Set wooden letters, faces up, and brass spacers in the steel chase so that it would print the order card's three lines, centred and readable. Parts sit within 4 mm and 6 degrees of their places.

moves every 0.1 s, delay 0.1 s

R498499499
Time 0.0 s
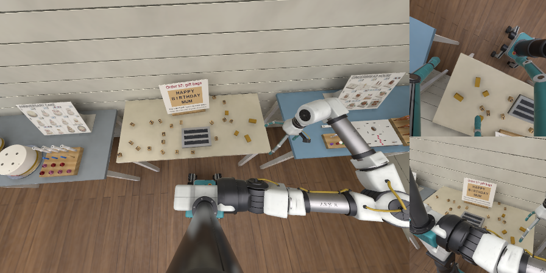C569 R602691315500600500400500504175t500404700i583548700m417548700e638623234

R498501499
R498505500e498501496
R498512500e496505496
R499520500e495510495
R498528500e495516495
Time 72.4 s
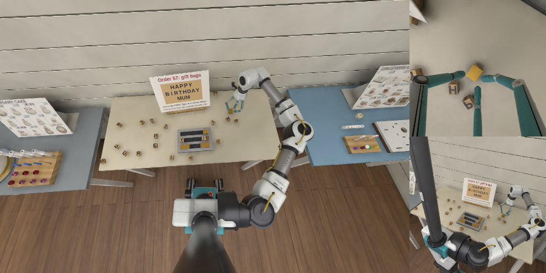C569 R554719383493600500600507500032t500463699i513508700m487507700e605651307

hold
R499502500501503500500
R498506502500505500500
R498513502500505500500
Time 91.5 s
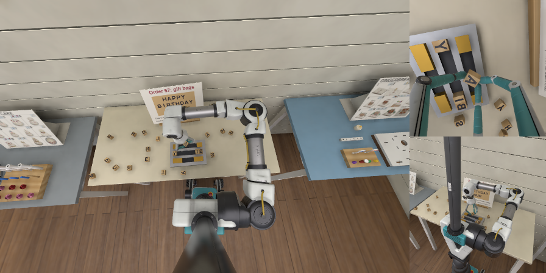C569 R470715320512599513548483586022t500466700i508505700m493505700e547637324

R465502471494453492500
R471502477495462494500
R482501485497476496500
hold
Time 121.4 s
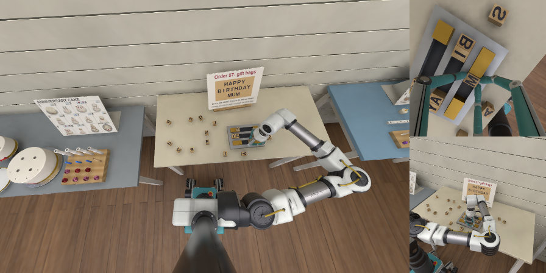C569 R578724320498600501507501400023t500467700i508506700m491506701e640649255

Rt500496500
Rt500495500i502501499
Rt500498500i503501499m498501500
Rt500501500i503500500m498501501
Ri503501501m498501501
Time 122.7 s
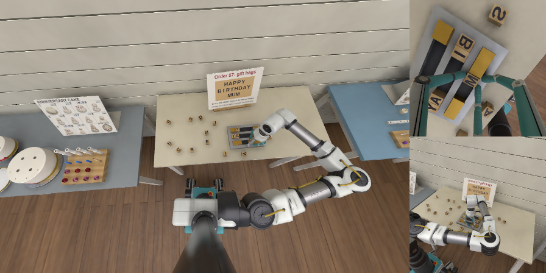C569 R578724320498600501507501400029t500464700i513508700m489506701e640649255

R485478497
R469484494m500501500e494489518
R447490491501499499500t500499500m499502499
R429492489
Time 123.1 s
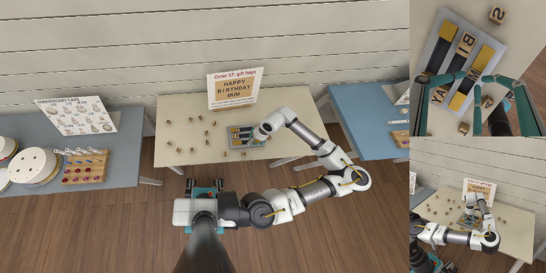C569 R573718320498600501507501400029t500464700i513508700m489506701e638646260

R417493487502499500500t500498500i501499500m498501500
R411494486m499500500
R411496485502500500500e452481570
R410497485m499500499e442479571
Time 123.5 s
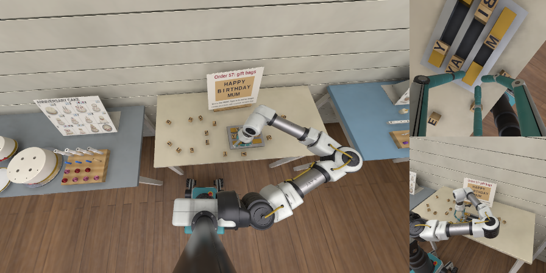C569 R548716317499600503508503400032t500462700i513507700m487507700e627639282

R410499484e433480569
R410501484501499501500e425482564
R411503484501499501500e420487558
R411504485502499501500
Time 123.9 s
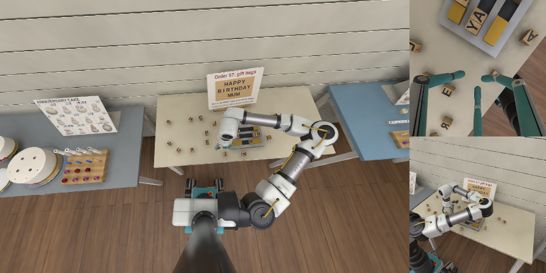C569 R520716313500600504509504400033t500462700i513507700m487507700e604632305

R411505485
R412506485502500501500
R424506487
R440505489
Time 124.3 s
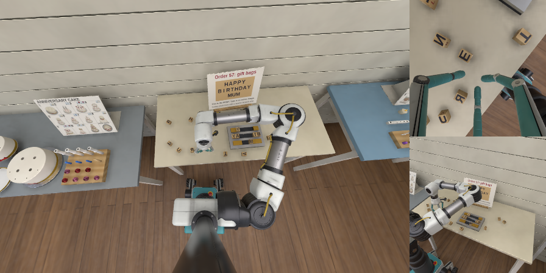C569 R496718311500600506509506401033t500462700i513507700m486507700e582631317

R463503492501500501500
R481501496
hold
hold
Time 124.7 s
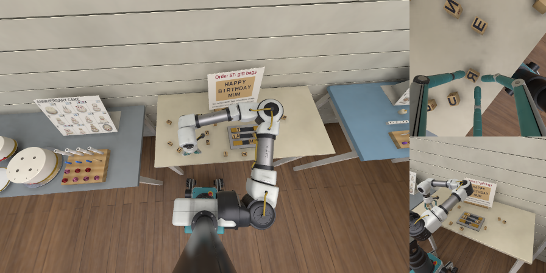C569 R481720308500600507509507401033t500462700i513507700m486507700e567632322

hold
R499508499500499500500
R500516499500498500500
R500520499
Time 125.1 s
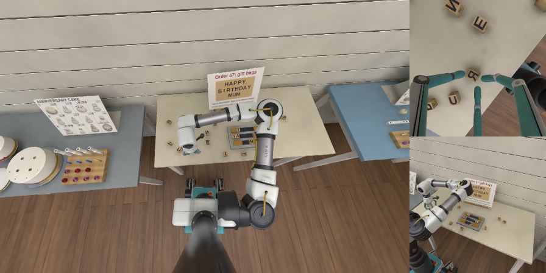C569 R481721309499600507509507401033t500462700i513507700m486507700e566633323

R500517499
R499511499
hold
hold
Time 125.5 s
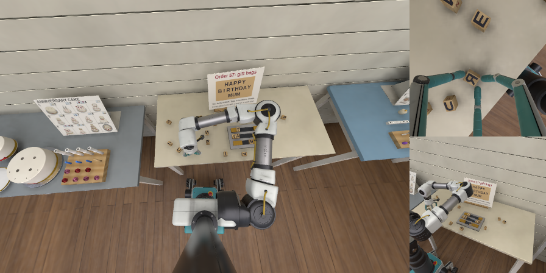C569 R481726308499600507511507401033t500462700i513507700m486507700e566635323

hold
hold
Rt500505500i498499501m502499501
hold
Rt500505500i497499500
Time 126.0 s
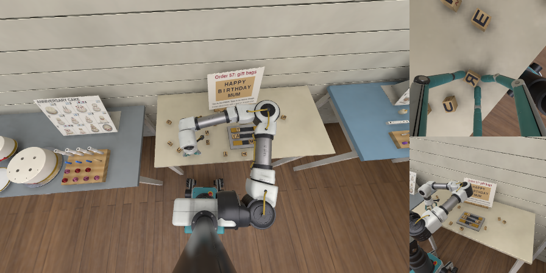C569 R481727308499600507511507401029t500466700i512507701m487507700e566636323

Rt500505500i496498499m503498500
Rt500506499i495497498m504498499
Rt500506499i496496498m504497499
Rt500506499i496495499m504496499
Rt500506499i498494499m503495498
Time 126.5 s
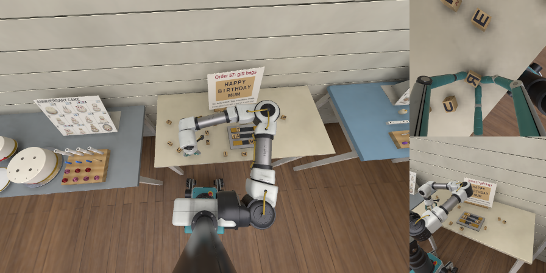C569 R481727308499600507511507401025t500468700i509507700m490507701e566636323

Rm503494498
Ri498494499m503494498
hold
hold
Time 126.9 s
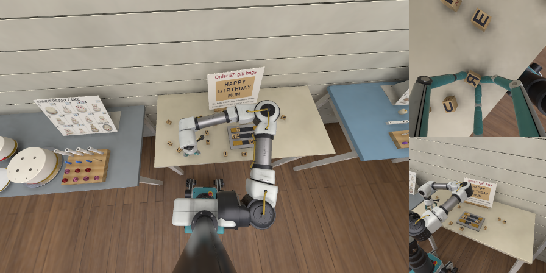C569 R481727308499600507511507401024t500467700i509506701m491506700e566636323

R499485499e503488497
R501472499e507483495
R511466502
R525472505499500499500
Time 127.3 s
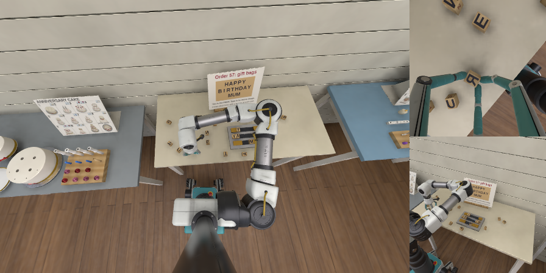C569 R482720308499600507511507401024t500467700i509506701m491506700e567631322

R545481512
R561488516498501499500
R572491519498501500500
R576494519497502500500e582509464
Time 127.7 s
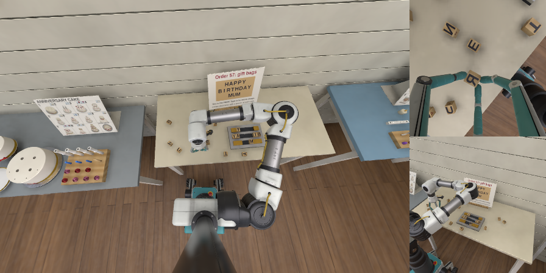C569 R498715313499600505510505401024t500467700i509506701m491506700e587631316

R577495520497502499500
R577496520497502499500
R577497520497501498500
R576498520497501499500
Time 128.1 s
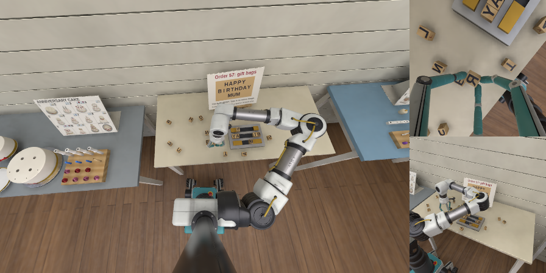C569 R520714318499600503508503400024t500467700i509506701m491506700e605633305

R577499520497501498500e557515447
R576500520497501499500e549512447
R577501520498502499500
R576502520498502499500
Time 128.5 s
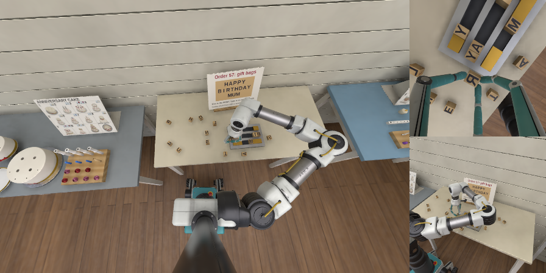C569 R544714324499600499507499400024t500467700i509506701m491506700e622638289

R577504520498502498500
R575504520497501498500
R565504517
R551502513499501499500
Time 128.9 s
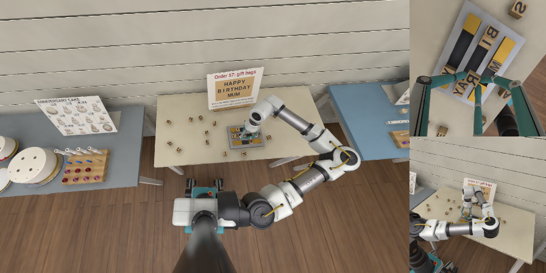C569 R571716331500600496506496400024t500467700i509506701m491506700e634644271

R532501507
R516500503500501499500
hold
R500499500
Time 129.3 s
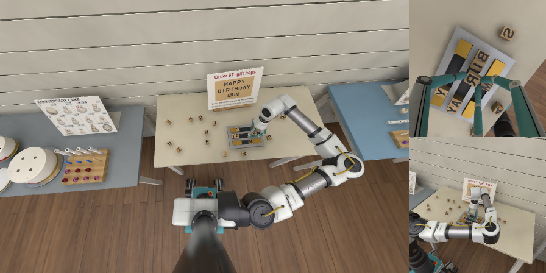C569 R579717332500600495505495400024t500467700i509506701m491506700e635645268

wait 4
R498498499
hold
hold
R498505499499500499500
R498512500
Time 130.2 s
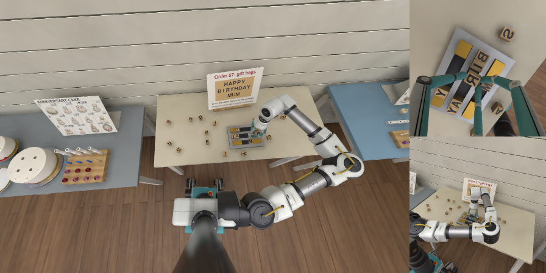C569 R579717332501600495505495400024t500467700i509506701m491506700e635645268

R499515500498500499500
R499513500
R499508500
R498504500
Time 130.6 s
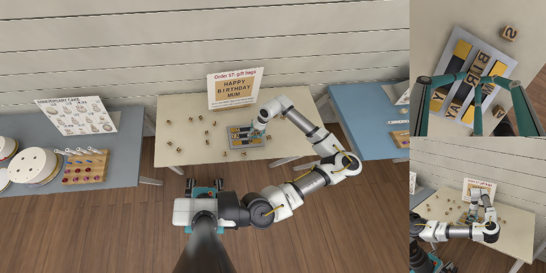C569 R579721332502600493505493400024t500467700i509506701m491506700e635646269

R498501501
R499500501501500500500
R500502499503500500500
R501504497506500500500
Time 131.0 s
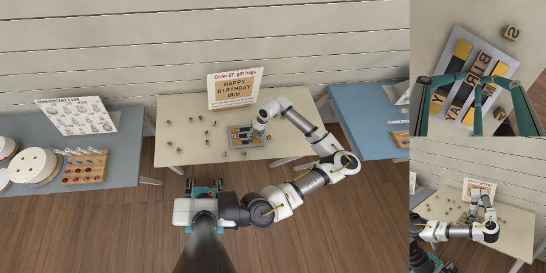C569 R579722333502600493505493400024t500467700i509506701m491506700e635647270

R501505496508500501500
R501504496508500501500
hold
R499500498
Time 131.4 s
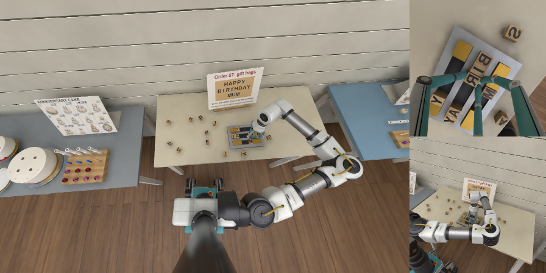C569 R579724333501600500505500400023t500467700i509506701m491506700e637648266

hold
hold
hold
Rt500496500i503502500m497502500
hold
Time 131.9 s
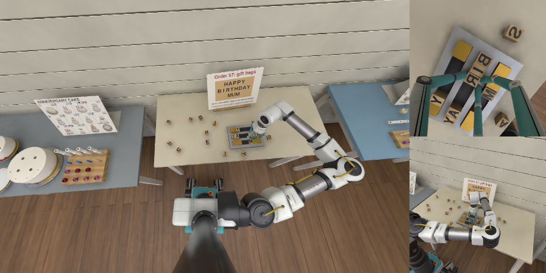C569 R579724333501600502505502400023t500467700i509506701m491506700e637648264

Rt500495500
Rt500495500
Rt500497500
Rt500499500
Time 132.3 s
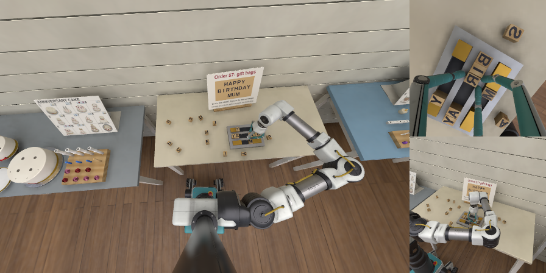C569 R579724333501600502505502400032t500461700i512508701m488508700e637648264

Rt500501499i501500499m499500499
hold
Rt500501500
Rm499500500
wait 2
R499488499e502495496
R498479499500499500500
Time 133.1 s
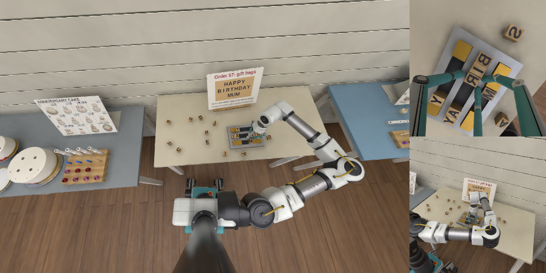C569 R579724333501600502505502400033t500461700i513508700m487508699e637648264

R488477504501498500500
R474483509500495500500
R454490517501492500500
R439492524501489500500t500501500e471489552
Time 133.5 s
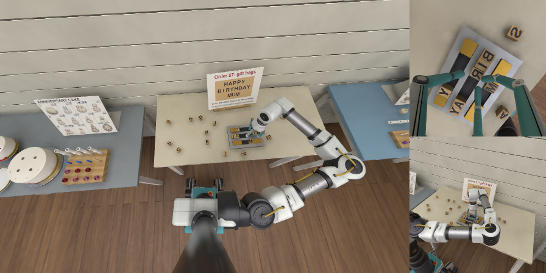C569 R573718335501600503509503400033t500461700i513508700m487508699e634645270

R428493528501488500500e463486559
R424494529501487501500
R423495529501487501500
R423497529501487501500
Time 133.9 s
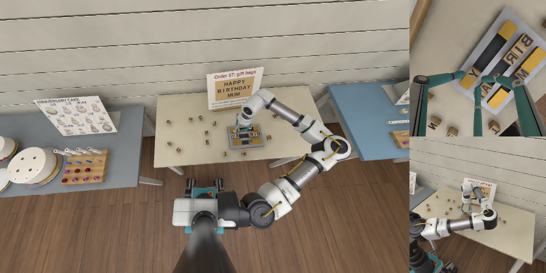C569 R551716345500600503522503403032t500462700i513508700m487508699e622640289

R423498529502487501500
R423500529502487501500e445497547
R423502529502487501500e441498544
R423504529502487501500e438502541
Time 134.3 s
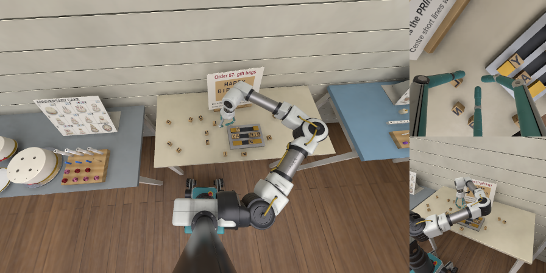C569 R528716355499600504536504407032t500462700i513508700m487508699e604638306

R423506529502487501500e436504537
R425506529502487501500
R434506525502488501500
R448505519502491501500
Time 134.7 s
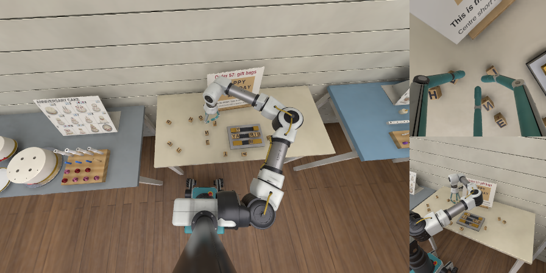C569 R507718364498600505547505412032t500462700i513508700m487508699e589639316

R467503511502494501500
hold
R494499501
hold
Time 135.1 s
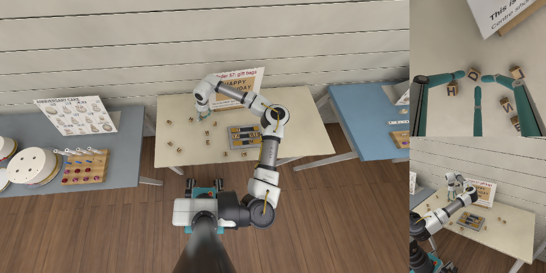C569 R497719368497600506553507416032t500462700i513508700m487508699e577641321

hold
hold
R501502498500501500500
R502506497500502500500
R502512497
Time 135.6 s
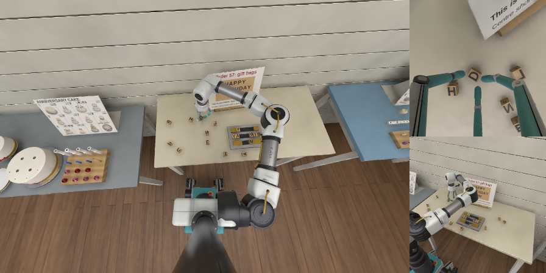C569 R498720368497600506553507415032t500462700i513508700m487508699e578641321

R501516498
R500516499
R499513500
R499508499
